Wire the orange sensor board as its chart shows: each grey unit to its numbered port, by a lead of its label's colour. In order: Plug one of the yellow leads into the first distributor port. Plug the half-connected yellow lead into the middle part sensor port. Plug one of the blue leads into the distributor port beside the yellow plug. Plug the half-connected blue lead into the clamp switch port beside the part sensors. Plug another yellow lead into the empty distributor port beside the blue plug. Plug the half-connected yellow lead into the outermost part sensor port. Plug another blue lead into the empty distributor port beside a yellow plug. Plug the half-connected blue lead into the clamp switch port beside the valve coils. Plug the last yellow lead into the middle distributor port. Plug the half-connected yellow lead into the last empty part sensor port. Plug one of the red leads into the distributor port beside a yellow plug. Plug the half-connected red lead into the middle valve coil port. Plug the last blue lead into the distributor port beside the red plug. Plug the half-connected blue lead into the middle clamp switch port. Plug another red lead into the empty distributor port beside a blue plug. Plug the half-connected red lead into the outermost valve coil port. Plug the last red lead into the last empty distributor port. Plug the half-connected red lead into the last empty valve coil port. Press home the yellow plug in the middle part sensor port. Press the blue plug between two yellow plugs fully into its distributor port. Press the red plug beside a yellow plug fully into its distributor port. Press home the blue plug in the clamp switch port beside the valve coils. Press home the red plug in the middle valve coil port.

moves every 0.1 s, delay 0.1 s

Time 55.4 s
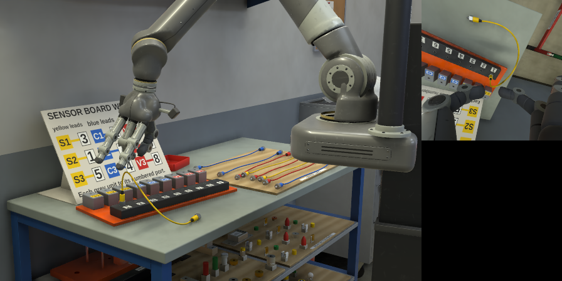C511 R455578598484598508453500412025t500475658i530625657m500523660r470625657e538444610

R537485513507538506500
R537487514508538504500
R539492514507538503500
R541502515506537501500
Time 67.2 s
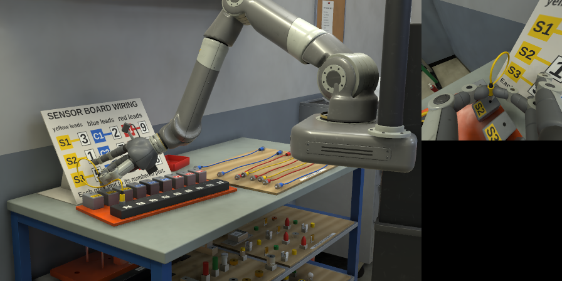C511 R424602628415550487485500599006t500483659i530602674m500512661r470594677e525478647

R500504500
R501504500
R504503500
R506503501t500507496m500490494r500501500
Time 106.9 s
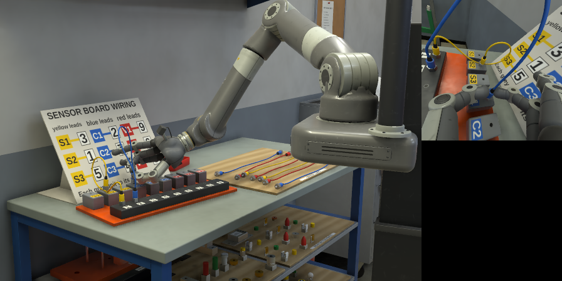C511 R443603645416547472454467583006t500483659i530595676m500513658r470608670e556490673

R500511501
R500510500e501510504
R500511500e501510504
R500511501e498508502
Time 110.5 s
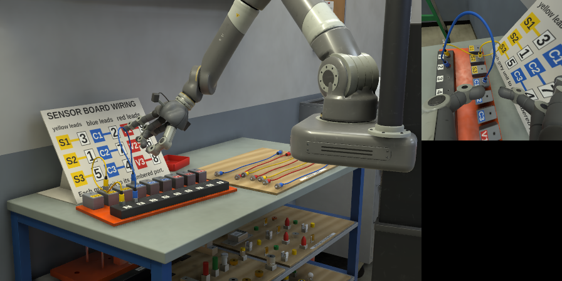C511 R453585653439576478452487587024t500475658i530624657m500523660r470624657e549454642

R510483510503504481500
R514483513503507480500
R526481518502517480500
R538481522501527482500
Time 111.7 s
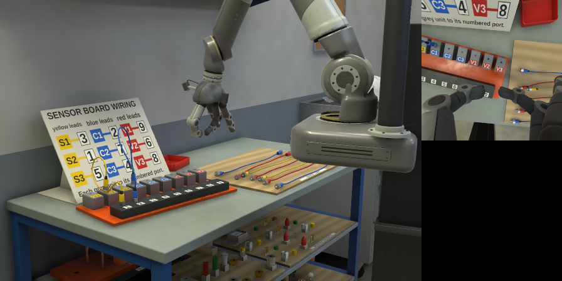C511 R499580676487599509563502578024t500475658i530624657m500523660r470624657e542442609

R546523516492540494500
R546523516491540495500
R546523516491540497500
R544522515491540498500
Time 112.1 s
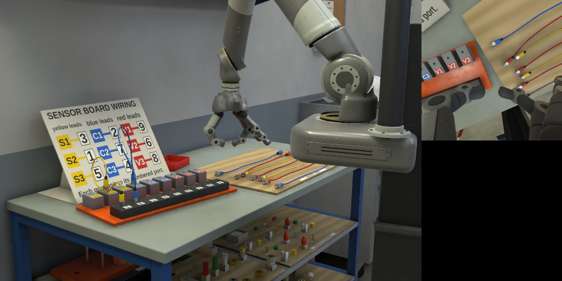C511 R519590682499600500596501527024t500475658i530624657m500523660r470624657e533449615

R543520514492539500500
R540518514493536501500
R534516511494531502500
R525512509496524502500
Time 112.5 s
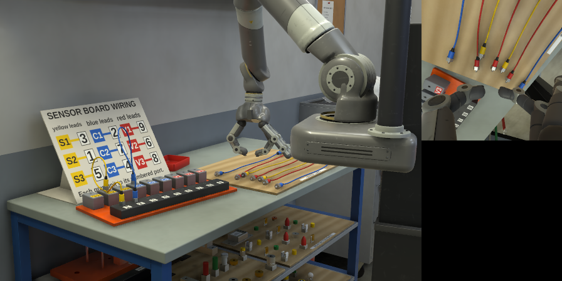C511 R538599688496599488595500468024t500475658i530624657m500523660r470624657e531458630

R516507505498515501500
R510504503499508500500
R505502501500505500500
R503501501500503500500
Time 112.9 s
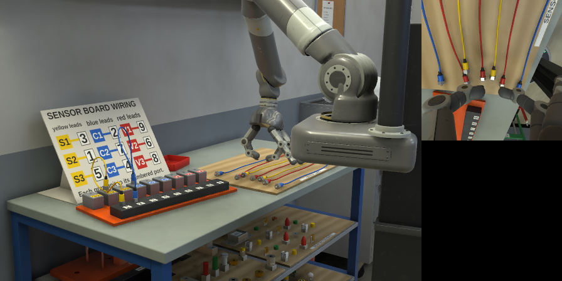C511 R546603691490598486583500444024t500475658i530624657m500523660r470624657e532462637

hold
hold
hold
R497507495500501500500t500505500m500495500
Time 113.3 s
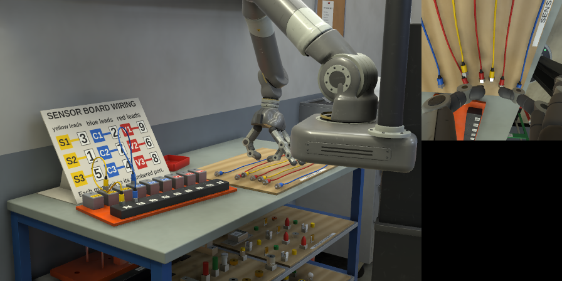C511 R547603691490598486581500442024t500475658i530624657m500523660r470624657e532462638

R494514490
R492518487500502500500m500495500
R492519487500502500500t500503500m500495500
R494517490t500503500m500495500
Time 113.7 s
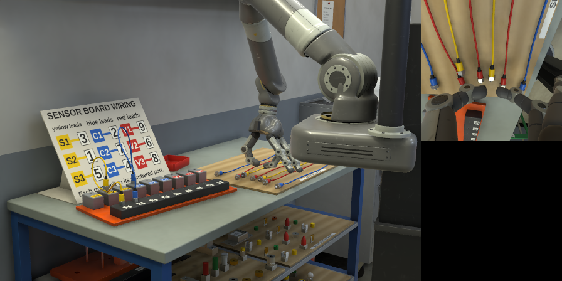C511 R544609687490598486580500440015t500480658i530624657m500518660r470624657e530464638

R496515495500501500500t500503500m500495500
R499513498t500504500m500495500
R501511500t500504500m500495500
R503507504t500504500m500495500
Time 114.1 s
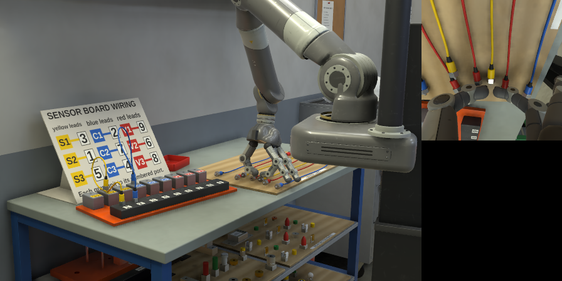C511 R543616685490598486579500439006t500483658i530624657m500512660r470624657e528468640

R506503508t500504500m500496500
R508502511t500503501
R510501512t500503501
R509501512t500499500m500498499
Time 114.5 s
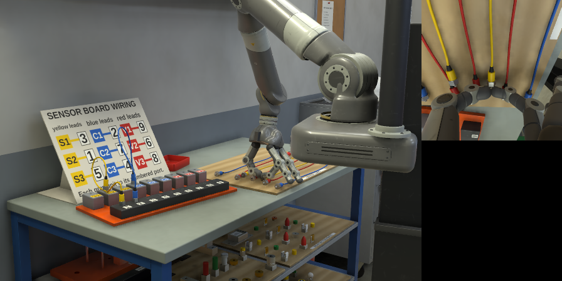C511 R546617688489598486579500439000t500488658i530624657m500508661r470624657e529470643

R508499510t500501499i500497502m500495497r500497502
R505496506i500493506r500493506
R502493502i500492506r500492506
R500494500t500502499i500492506m500495498r500492506
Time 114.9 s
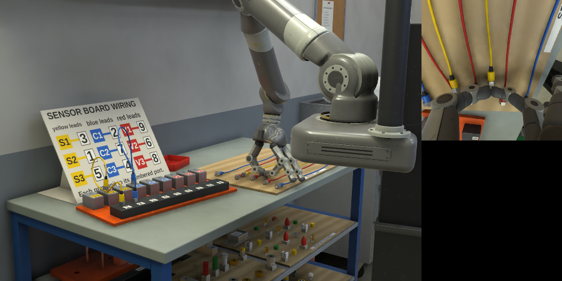C511 R548616692489598486579500439000t500487658i530620661m500507660r470620661e530471645

Ri500492506m500495497r500492506
Rt500503498i500492505m500494497r500492505
Ri500492505m500494496r500492505
R501499501i500494504r500494504
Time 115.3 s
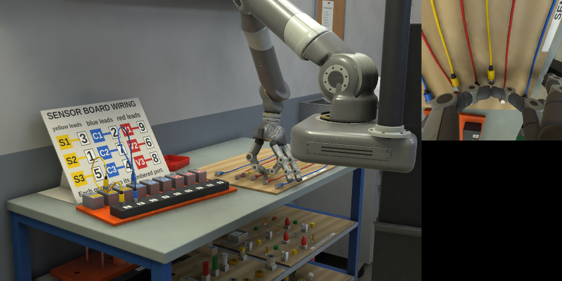C511 R548615692489598486579500439000t500488657i530609668m500507660r470610668e530470645

R502496503499500501500t500500499i500501500m500499498r500501500
R504493506498500501500t500493501i500511492m500509500r500511493
R506490508498500501500t500488502i500516489m500515500r500516489
R507489508497500501500t500489501i500514489m500514501r500514489
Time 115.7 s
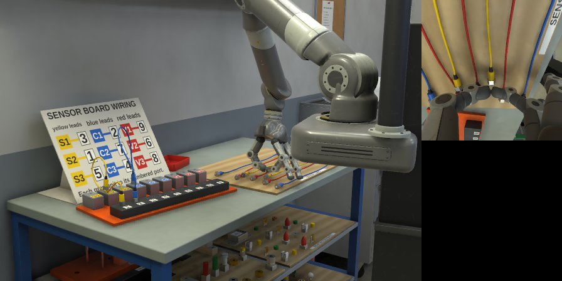C511 R550613694489598484579499439003t500484658i530613666m500511659r470614666e532470646

R507489509496500501500
R507490509496500501500i500504497
R505492507
R503494504499500501500
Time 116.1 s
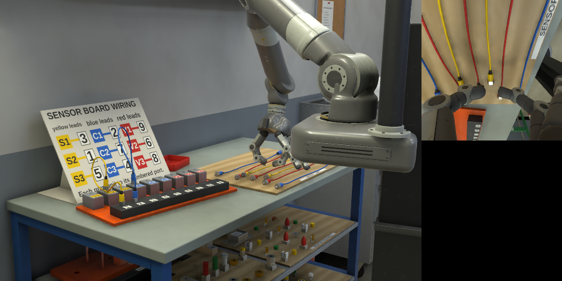C511 R552608697487597479579497439023t500476658i530625657m500522660r470624657e535470648

R501496502499500501500
R501498502
hold
hold
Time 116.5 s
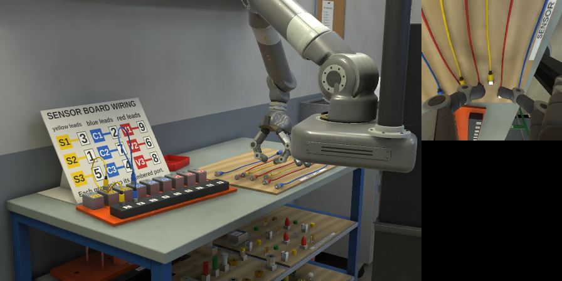C511 R553607698486597478579498439024t500475658i530625657m500522660r470624657e536470649

hold
R500507499500497500500
R499515499500495500500
R499521500500495500500
R499522500500496500500
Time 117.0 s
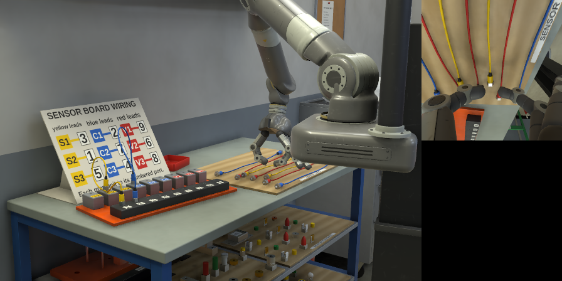C511 R553610698487597478582498442024t500475658i530625657m500522660r470624657e536472651

R500519500
R499515499500499500500
R500511499
R500508500
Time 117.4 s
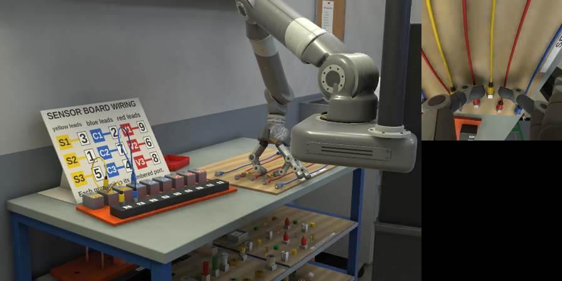C511 R553618698488596477584497446024t500475658i530625657m500522660r470624657e535477654

R500504500
R501503500
hold
hold
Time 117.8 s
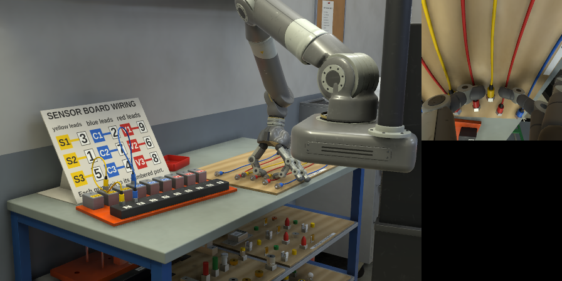C511 R553620698488597477584498446024t500476657i530625657m500523660r470624657e535478655

Rt500501501m500499500
Rt500506501m500495500
Rt500505501
Rm500495500
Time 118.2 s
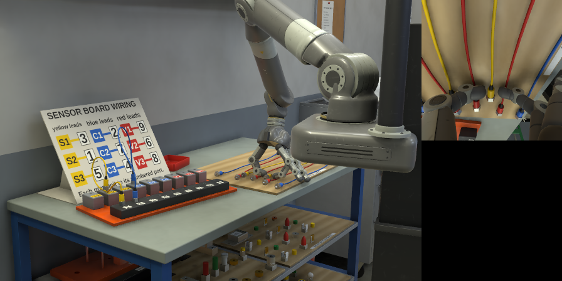C511 R553620698488597477584498446019t500478657i530625657m500521660r470624657e535478655

Rt500503500m500495500
Rm500495500
Rt500503500m500495500
Rm500495500
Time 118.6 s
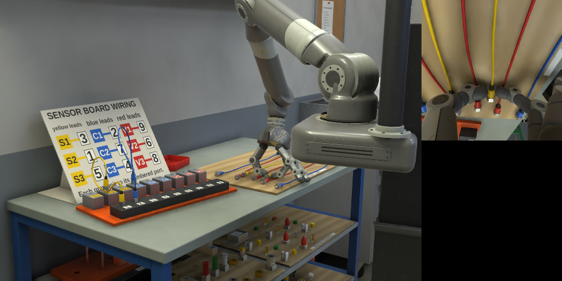C511 R553620698488597477584498446012t500481657i530625657m500516660r470624657e535478655

Rt500499501m500499500
Rt500503499i500498502m500494497r500497503
Rt500506497i500494505m500488494r500493506
Rt500509496i500492507m500485492r500493506
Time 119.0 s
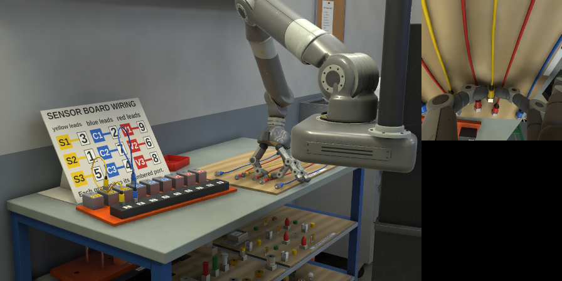C511 R553620698488597477584498446009t500482657i530624658m500514659r470623658e535478655

Ri500492506r500492506
R500500499i500492506r500492506
R500497499t500509496i500492506r500492506
R500493499i500492505m500486493r500492505
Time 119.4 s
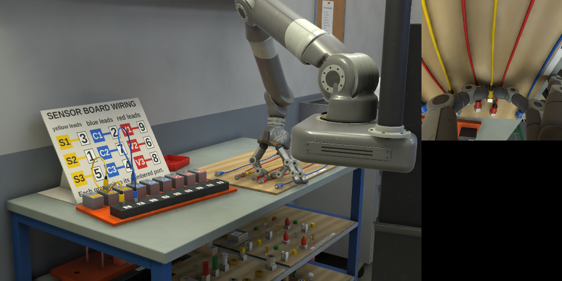C511 R553620698488597477584497446007t500482657i530616664m500512659r470613666e535478655

R500487500t500508496i500492505m500488494r500492505
R500483501t500507497i500492505m500490495r500492505
R500481500t500508496i500492505m500488494r500492504
R500483499t500505498i500492505m500492497
